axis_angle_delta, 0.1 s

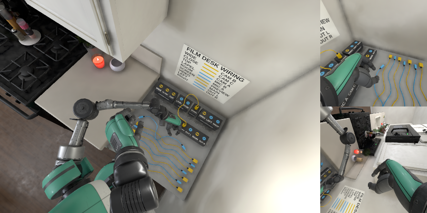R 407 135 582, 70 24 -67, -32 95 1, 10, tips 15 29 125, 15 65 125, 6 44 74, -10 40 66, -21 39 60. L 588 59 131, -30 -45 -84, -85 53 2, 10, tips 15 -29 124, 15 -65 126, 7 -44 74, -10 -40 66, -22 -39 60. Base. Camera 355 17 1028, 29 22 -93, 77 -63 8

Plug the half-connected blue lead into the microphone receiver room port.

right position: 0.0 0.0 0.0; gripper: 1.0; thumb: 0.0 0.0 0.0; index: -0.1 0.0 0.0; middle: 0.0 0.0 -0.1; ring: 0.0 0.0 0.0; little: 0.0 0.0 0.0
left position: 0.7 -1.1 -0.6; rotation: -0.28 0.07 0.96 9.4; gripper: 1.0; thumb: 0.0 0.0 0.0; index: 0.0 0.0 0.0; middle: 0.0 0.0 0.0; little: 0.0 0.0 0.0
base: 0.0 0.0 0.0
